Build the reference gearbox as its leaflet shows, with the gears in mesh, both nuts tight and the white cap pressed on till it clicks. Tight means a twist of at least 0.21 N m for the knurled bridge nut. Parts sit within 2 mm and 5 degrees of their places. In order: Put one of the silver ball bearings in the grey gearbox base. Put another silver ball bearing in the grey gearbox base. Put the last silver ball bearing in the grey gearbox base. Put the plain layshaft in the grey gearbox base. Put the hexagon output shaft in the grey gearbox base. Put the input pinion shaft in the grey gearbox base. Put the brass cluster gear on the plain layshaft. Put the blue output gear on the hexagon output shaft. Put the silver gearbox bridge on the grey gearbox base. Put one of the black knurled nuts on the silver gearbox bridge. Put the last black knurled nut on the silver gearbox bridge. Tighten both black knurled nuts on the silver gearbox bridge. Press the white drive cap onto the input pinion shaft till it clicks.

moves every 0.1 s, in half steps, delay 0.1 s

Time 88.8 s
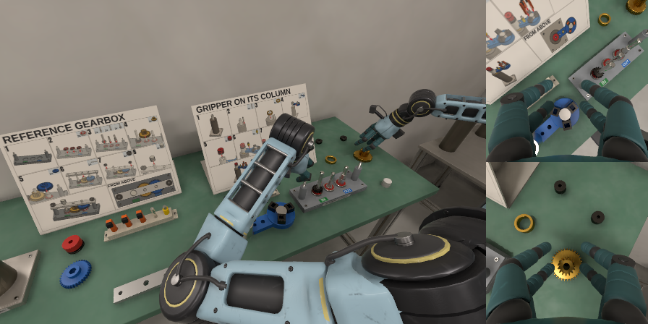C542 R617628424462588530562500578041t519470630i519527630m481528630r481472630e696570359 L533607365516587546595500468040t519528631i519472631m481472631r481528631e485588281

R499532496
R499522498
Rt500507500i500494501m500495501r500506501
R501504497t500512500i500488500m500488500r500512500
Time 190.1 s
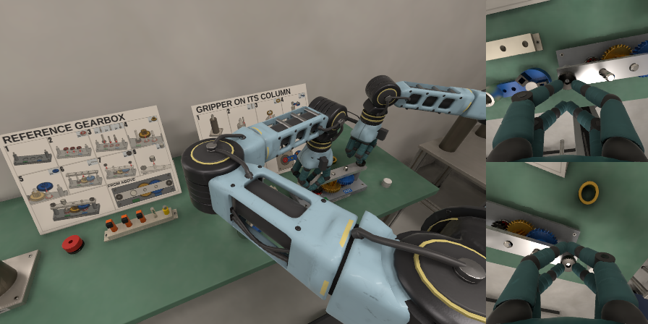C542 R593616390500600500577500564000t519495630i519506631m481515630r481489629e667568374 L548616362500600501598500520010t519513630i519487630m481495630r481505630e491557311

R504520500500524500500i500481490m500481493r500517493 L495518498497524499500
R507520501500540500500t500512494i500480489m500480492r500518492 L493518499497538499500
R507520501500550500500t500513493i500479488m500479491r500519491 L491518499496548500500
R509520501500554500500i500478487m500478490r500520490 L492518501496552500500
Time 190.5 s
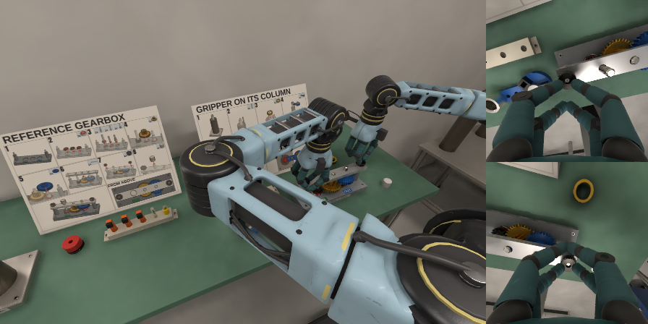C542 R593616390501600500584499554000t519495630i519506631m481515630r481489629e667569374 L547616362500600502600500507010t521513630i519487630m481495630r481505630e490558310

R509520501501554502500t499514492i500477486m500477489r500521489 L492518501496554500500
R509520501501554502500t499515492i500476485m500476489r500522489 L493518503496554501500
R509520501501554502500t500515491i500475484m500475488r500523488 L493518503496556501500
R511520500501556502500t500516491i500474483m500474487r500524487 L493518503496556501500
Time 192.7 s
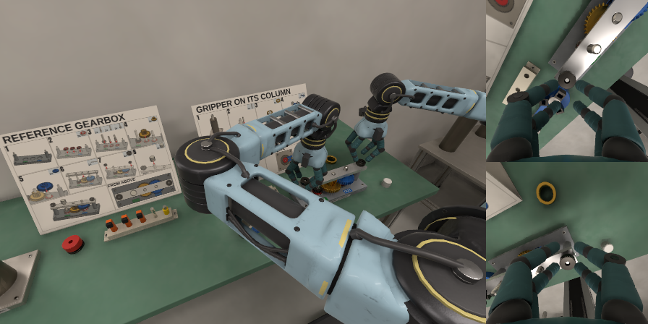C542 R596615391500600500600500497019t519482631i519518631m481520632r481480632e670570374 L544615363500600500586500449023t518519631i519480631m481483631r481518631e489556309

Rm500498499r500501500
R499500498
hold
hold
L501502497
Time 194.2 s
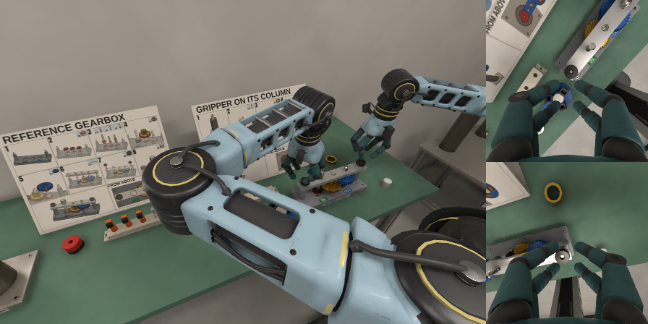C542 R599611390495600505599504516025t519479631i519520631m481521631r481479631e675568372 L540604361510598517586500449021t518518631i519482631m481483631r481518631e482553299

R542500486511452511500t500491500 L444436473540500477500
R542504486513452510500 L454448477539500478500
R542506486513454510500 L470466484528500484500
R542508486513454510500
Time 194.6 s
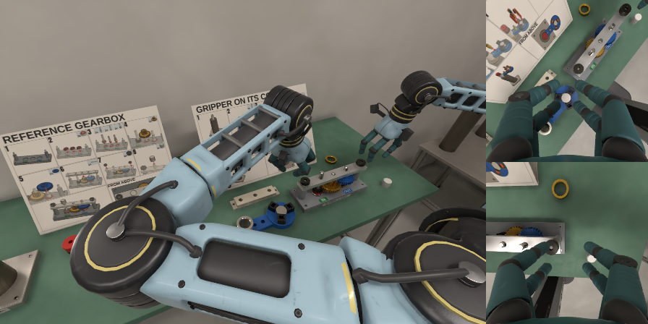C542 R605611388487599510591508542049t519468631i519533631m481533631r481467631e686567368 L532594357522590538586500450021t518518631i519482631m481483631r481518631e474553278

R540512488513454510500
R540516488511452511500
R539518489511452511500
R536520488513452510500
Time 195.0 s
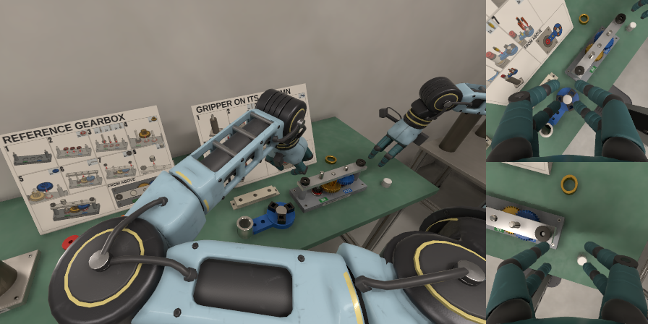C542 R612613386478597512576509564049t519467631i519533631m481533631r481467631e696565360 L530592357524587542586500449021t518518631i519482631m481483631r481518631e473553272

R532524489513454512500
R529528491513454512500
R525534492513454512500
R521536494513452510500
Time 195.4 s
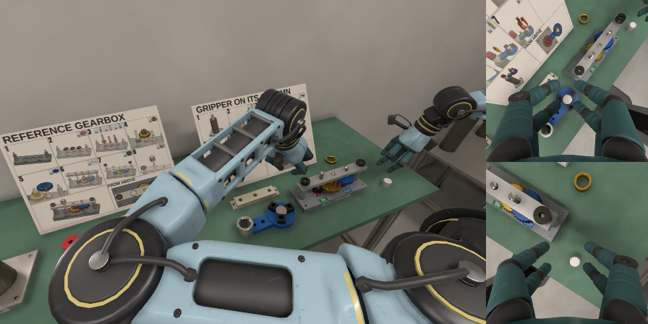C542 R616617385469594513556507583049t519467631i519533631m481533631r481467631e704562352 L530592357524588542586500449021t518518631i519482631m481483631r481518631e473553272

R517538493513452510500
R515540494513452510500
R511540496513454512500
R507538497512456513500
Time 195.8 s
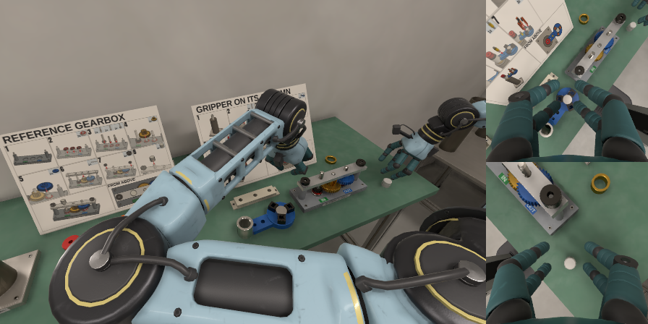C542 R619624384461591510531503595049t519467631i519533631m481533631r481467631e708560347 L530592357524588542586500449021t518518631i519482631m481483631r481518631e473553272

R504528499508468510500
R502514499
hold
R501500497502498499500
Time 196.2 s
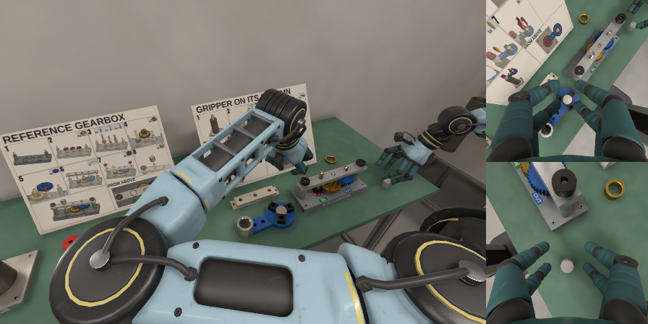C542 R619628384455589506515500599049t519467631i519533631m481533631r481467631e710559345 L530592357524588542586500449021t518518631i519482631m481483631r481518631e473553272

hold
hold
hold
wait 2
R502510499t500502500i500496500m500496499r500504499
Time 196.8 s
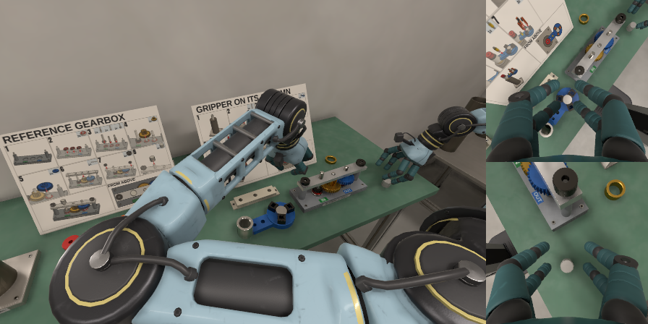C542 R620628384455589507514500599049t519467631i519533631m481533631r481467631e710559345 L530592357524588542586500449021t518518631i519482631m481483631r481518631e473553272

R506522498t500510498i500485497m500485497r500515497
R506530498t500503500i500495499m500494499r500506499
R506532498500502500500t500512498i500482496m500482496r500518496
R503530497t500498501i500504501m500504501r500496501
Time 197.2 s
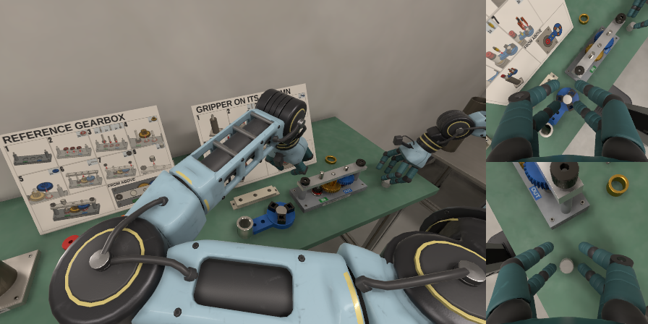C542 R620632384455589507514500599035t519473630i519524630m481524630r481476630e709560345 L530592357524588542586500449021t518518631i519482631m481483631r481518631e473553272

R501528497
R501520497500500500500
Rt500504501i500497501m500497501r500502501
R501506497t500505501i500496501m500496501r500504501
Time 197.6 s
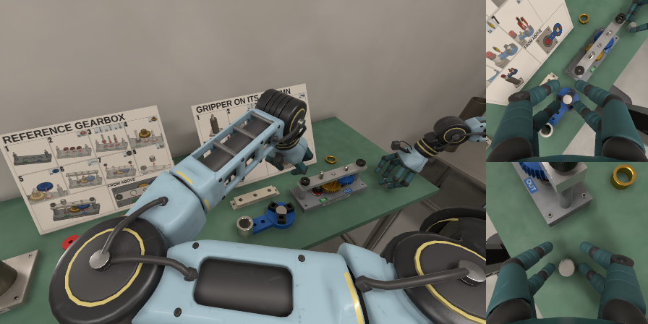C542 R620636384455589507515500599039t519472631i519527631m481527631r481473631e709561346 L530592357524588542586500449021t518518631i519482631m481483631r481518631e473553272

Rt500505500
Rt500506500i500495500m500495500r500505500
Rt500506500i500495500m500494500r500505500
Rt500506500i500494500m500494500r500505500
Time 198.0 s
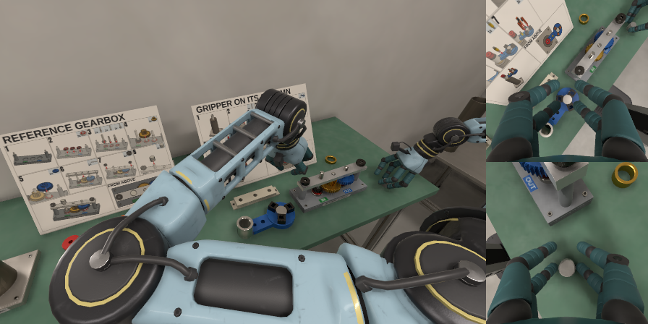C542 R620636384455589507515500599026t519479631i519521631m481521631r481478631e709562346 L530592357524588542586500449021t518518631i519482631m481483631r481518631e473553272

Rt500506500i500495500m500494500r500505500
Rt500506500i500495500m500500499r500500499
Rt500506500i500495500
Ri500495500m500500499r500500499
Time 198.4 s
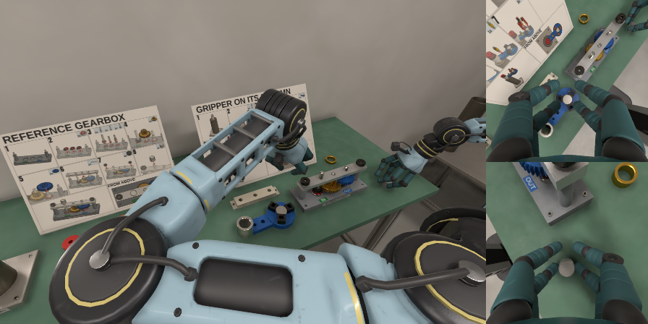C542 R620636384455589507515500599012t519487631i519515631m481519632r481480631e709562346 L530592357524588542586500449021t518518631i519482631m481483631r481518631e473553272

Rt500501499i500498499m500497499r500502499
Rt500505497i500492496m500488497r500511497
Rt500512493i500482490m500478491r500522491
Rt500519490i500473484m500468484r500532485
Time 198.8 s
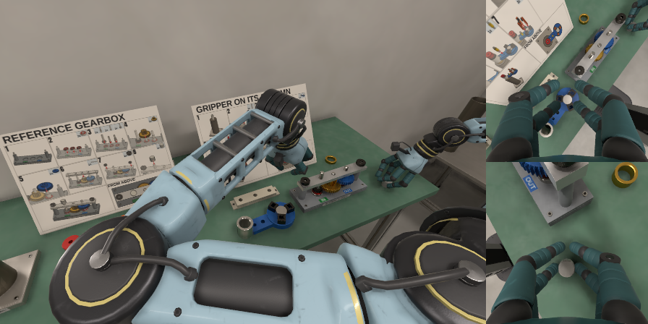C542 R620636384455589507515500599002t519492630i519509629m481518631r481481631e709562346 L530592357524588542586500449021t518518631i519482631m481483631r481518631e473553272

Rt500516491i500476485m500468482r500533483
Ri500478486
hold
R499480498
R499456498
R492422497
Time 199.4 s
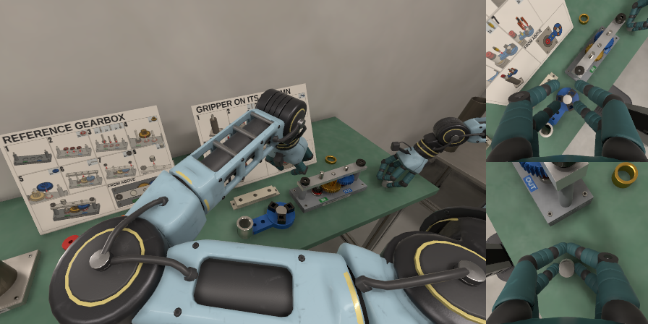C542 R620636384455589507515500599000t519495628i519505627m481517631r481482630e709562346 L530592357524588542586500449021t518518631i519482631m481483631r481518631e473553272

R481396497
R455390490
R428398486
R402416481e444524570 L499500498
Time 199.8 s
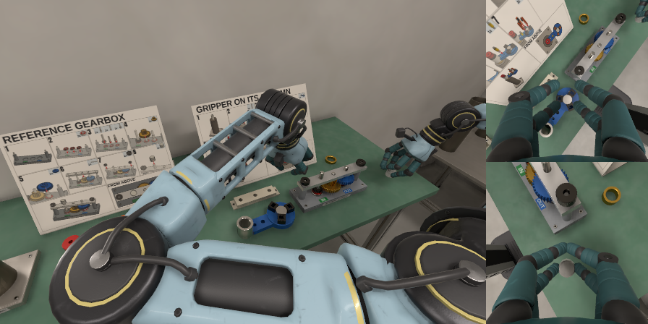C542 R618622383455589507515500599000t519495628i519505627m481517631r481482630e710559346 L530592357524588542586501449021t518518631i519482631m481483631r481518631e473553272

R385430477e424534584
R376444476e407532591
R369454475e389534589
R367460474
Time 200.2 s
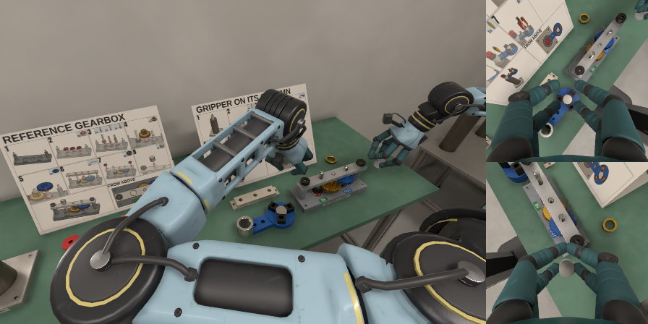C542 R600610380456589506515500599000t519495628i519505627m481517631r481482630e699564358 L530593357524588542586501450021t518518631i519482631m481483631r481518631e473553272

R366466472
R366470472
R366476472
R371488474
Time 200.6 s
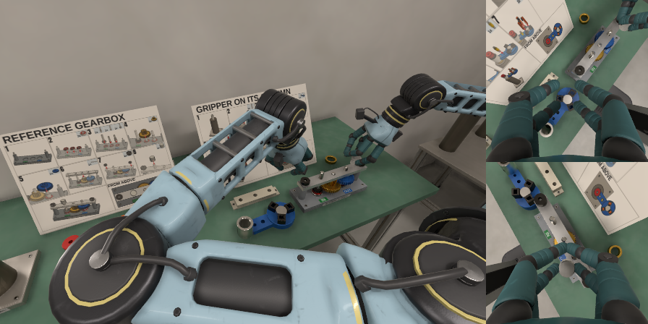C542 R579604377456590506515501599000t519495628i519505627m481517631r481482630e678568371 L530593357524588542586501450021t518518631i519482631m481483631r481518631e473553272

R382504474501498502500
R415522482
R452536489
R483534496
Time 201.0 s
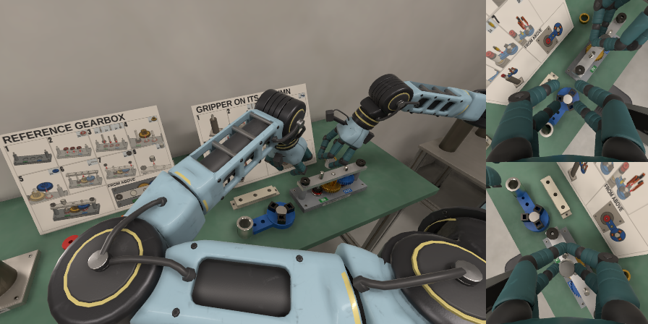C542 R559604373456590506514501599000t519495628i519505627m481517631r481482630e658569376 L530593357524588542586500450021t518518631i519482631m481483631r481518631e473553272

hold
R502510499
hold
hold
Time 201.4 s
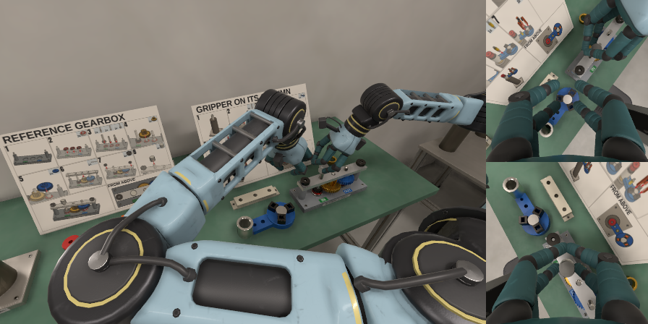C542 R557608373455589506514500599000t519495628i519505627m481517631r481482630e656571376 L530593357524588542586500449021t518518631i519482631m481483631r481518631e473553271

hold
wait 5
R504500500
hold
hold
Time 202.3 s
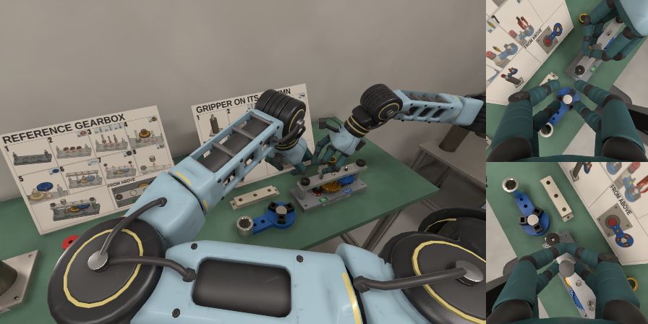C542 R557608373455589506514500599000t519495628i519505627m481517631r481482630e657571375 L530593357524588542586500449021t518518631i519482631m481483631r481518631e473553271

hold
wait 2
R502504499
R502510499
R502516499
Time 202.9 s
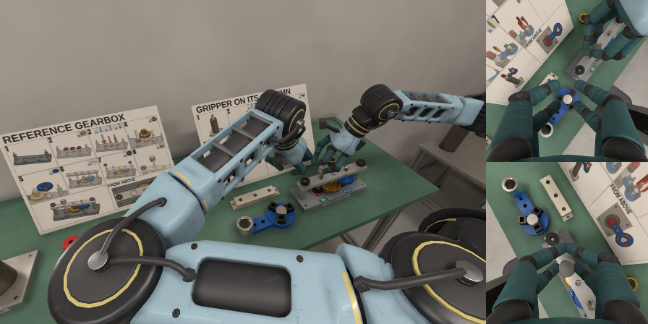C542 R557609373455589506514500599000t519495628i519505627m481517631r481482630e657572375 L530593357524588542586500449021t518518631i519482631m481483631r481518631e473553271

R501516497
R501512497
hold
hold
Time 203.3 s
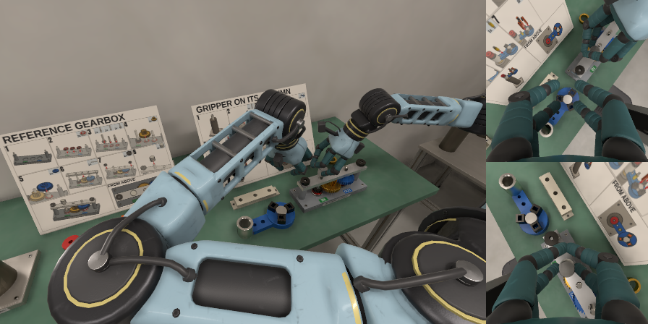C542 R557611373455589506514500599000t519495628i519505627m481517631r481482630e657573375 L530593357524588542586500449021t518518631i519482631m481483631r481518631e473553271

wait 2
R504502499
R504506499
R502510499
R502512499
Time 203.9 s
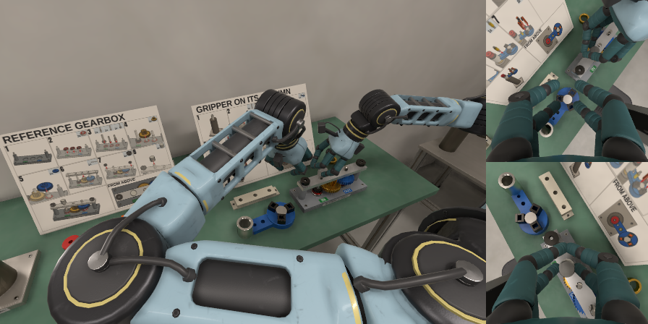C542 R557612373455589506514500599000t519495628i519505627m481517631r481482630e657573375 L530593357524588542586500449021t518518631i519482631m481483631r481518631e473553271

R502512499
R502514499
R502514499
hold
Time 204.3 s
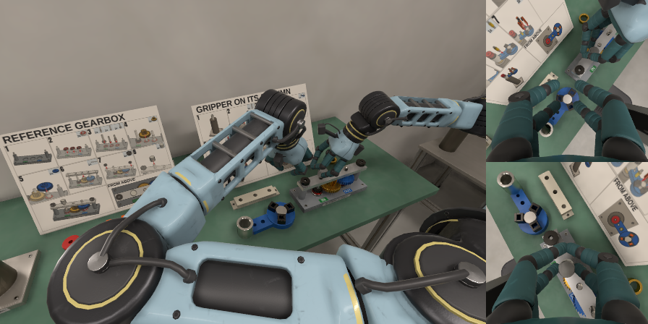C542 R557612373455589506514500599000t519495628i519505627m481517630r481482630e657573375 L530592357524588542586501449021t518518631i519482631m481483631r481518631e473553272

Rm500469483
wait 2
R502506499
R502500499t500514493i500479487r500531484
Rt500506497i500488493m500478490r500523490
R502500499t500490502i500506501m500495498r500506498
Rt500482503i500520504m500509501r500493501
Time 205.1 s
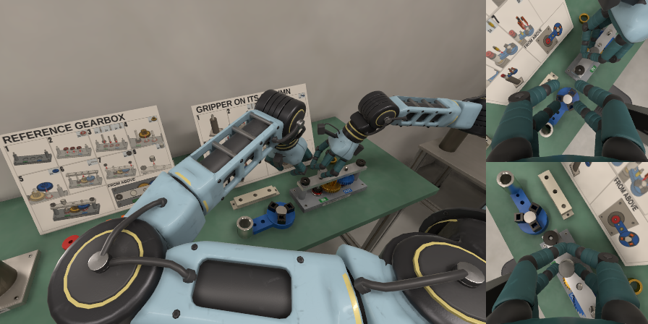C542 R557612373455589506514500599000t519495628i519505627m481517630r481482630e657573375 L530593357524588542586500449021t518518631i519482631m481483631r481518631e473553272

Rt500481503i500521504m500510501r500491501
Rt500486502m500511501r500490501
Ri500509501m500506500r500494500
Rm500502500r500498500
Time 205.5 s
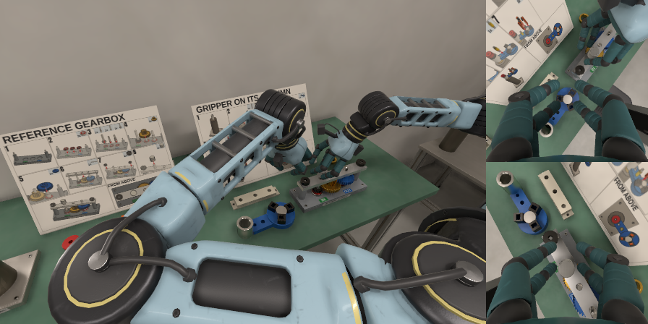C542 R557613373455589506514500599027t519478631i519521631m481524631r481476631e657573375 L530593357524588542586500449021t518518631i519482631m481483631r481518631e473553272

hold
Rr500501500
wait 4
R503474497
R505448491t500503500i500496500m500496500r500504500
R512418476t500507498i500491498m500491498r500509498
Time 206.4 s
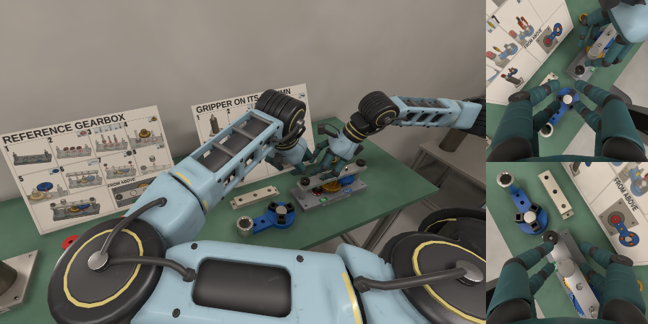C542 R557612373455589506514500599037t519474631i519527631m481528631r481473631e657573375 L530593357524588542586500449021t518518631i519482631m481483631r481518631e473553271

R517398457t500503500i500497500m500496500r500504500
R524394441t500507498i500490497m500490497r500510497
R528398435t500499501i500502501m500501501r500499501
R526416442
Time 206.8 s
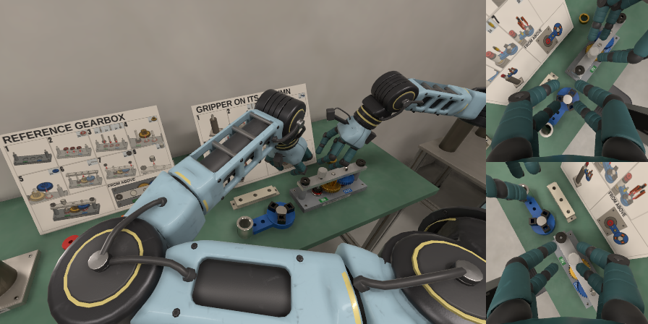C542 R559597368455589506514500599026t519479631i519521630m481521630r481479630e657567377 L530593357524588542586500449021t518518631i519482631m481483631r481518631e473553271

R520436453
R514462471
R507480484i500501500
Rr500499500
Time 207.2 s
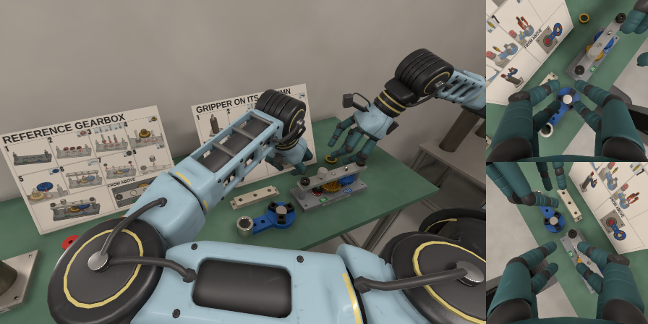C542 R562586360455589506514500599029t519478631i519523631m481522631r481478631e656562377 L530593357524588542586500449021t518518631i519482631m481483631r481518631e473553272

hold
hold
hold
hold
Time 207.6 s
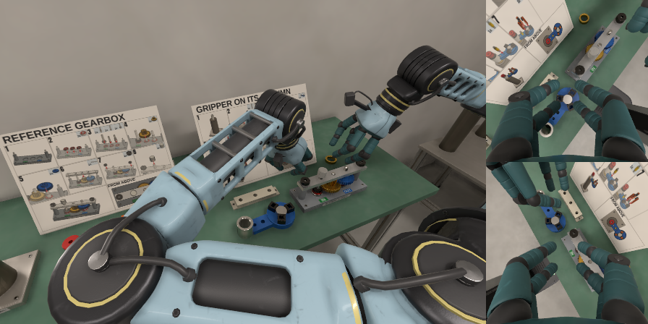C542 R562585359455589506514500599030t519478631i519523631m481523631r481477631e656562378 L530593357524588542586500449021t518518631i519482631m481483631r481518631e473553272

hold
hold
hold
hold
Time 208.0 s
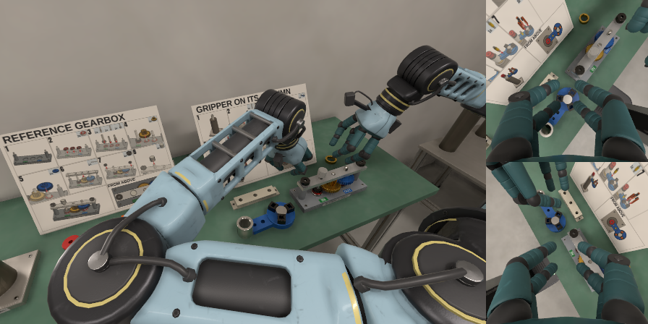C542 R562585359455589506514500599030t519478631i519523631m481523631r481477631e656562378 L530593357524588542586500449021t518518631i519482631m481483631r481518631e473553272

hold
hold
hold
hold
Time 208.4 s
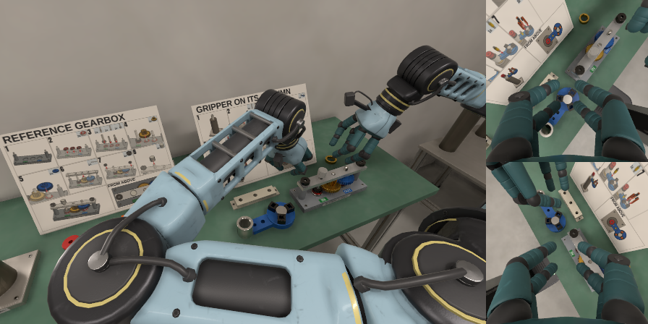C542 R562585359455589506514500599030t519478631i519523631m481523631r481477631e656562378 L530593357524588542586500449021t518518631i519482631m481483631r481518631e473553272

done
